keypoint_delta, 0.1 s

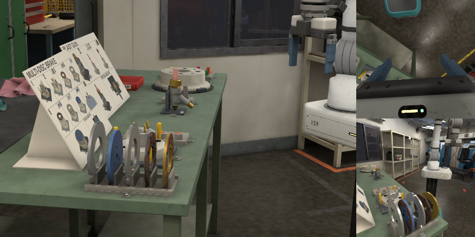R 339 246 1490, 0 100 0, 57 0 -82, 110. Base. Camera 545, 0 25 97, 100 -2 0

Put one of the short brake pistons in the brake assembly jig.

R501500501499499499499499499 B529500500
